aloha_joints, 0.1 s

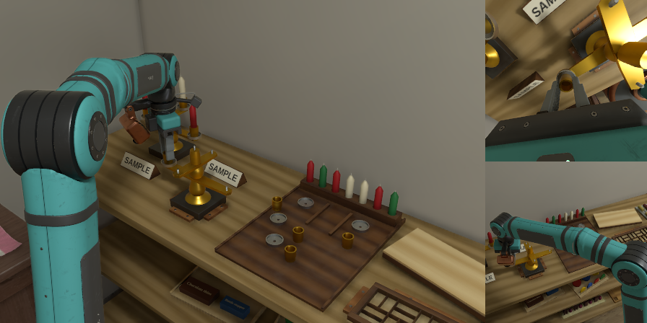R joints -40 10 96 0 74 -124, 593 440 121, 0 0 -100, -28 -96 0, 25. Camera -79 -537 782, 60 62 -51, 71 -70 -2
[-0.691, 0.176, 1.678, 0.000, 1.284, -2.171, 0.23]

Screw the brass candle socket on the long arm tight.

[-0.691, 0.176, 1.678, 0.000, 1.284, -1.577, 0.00]
